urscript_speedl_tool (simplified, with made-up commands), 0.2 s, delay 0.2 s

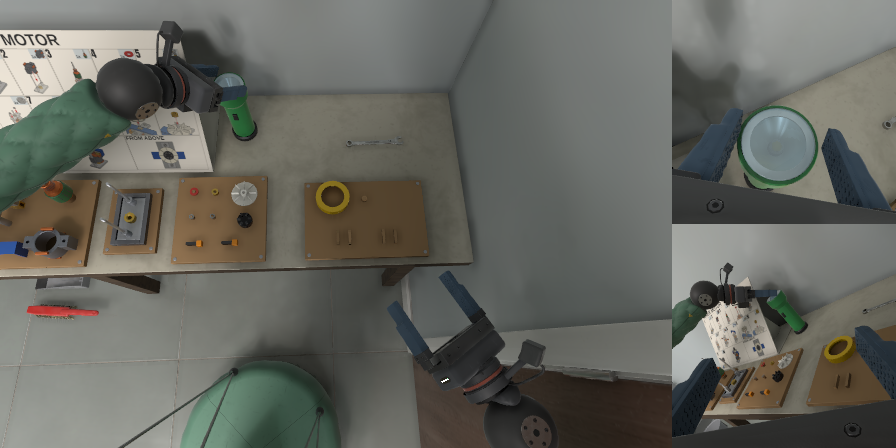R 144 553 72, -52 7 85, 78 43 45, 110. L -202 608 495, 47 64 61, 79 0 -61, 66. Camera 789, 2 95 31, 100 -2 0

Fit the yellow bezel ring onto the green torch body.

right: speedl(in_tool([0.000, -0.003, 0.001, 0.00, 0.00, 0.00]), a=5)
right: rq_move(0)
left: speedl(in_tool([-0.010, 0.234, -0.008, 0.06, -0.65, -0.37]), a=5)
left: rq_move(52)
